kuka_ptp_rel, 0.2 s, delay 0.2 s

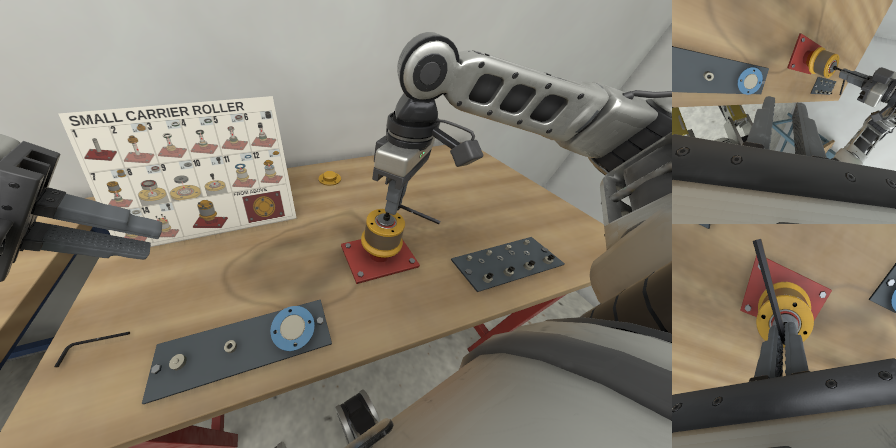R joints 89 69 -74 124 99 -103 -151, 349 -274 159, -1 1 -100, -45 89 1, 5. L joints 100 60 -82 123 124 -61 -120, 353 78 240, 0 -71 -71, 0 -71 71, 22. Torso joints 363. Base. Camera 113 -37 420, 64 -32 -70, -45 -89 0

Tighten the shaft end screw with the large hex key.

R: PTP_REL {A1 -0.27, A2 0.20, A3 -0.06, A4 0.46, A5 -0.40, A6 0.34, A7 5.76}
R: GRIP(0.0)
